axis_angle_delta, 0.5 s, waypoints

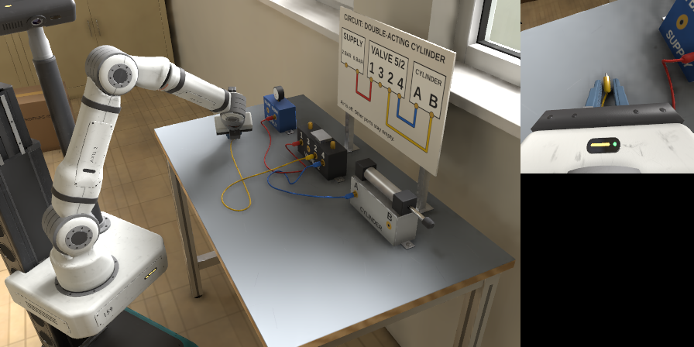R 139 590 17, -44 51 -74, 76 65 0, 21. Base. Camera 1007 -526 765, -48 69 -54, 84 54 -6

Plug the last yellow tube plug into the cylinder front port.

position: 0.4 -0.3 2.0; rotation: 0.09 0.02 -1.00 0.2; gripper: 0.0
base: 0.0 0.0 0.0
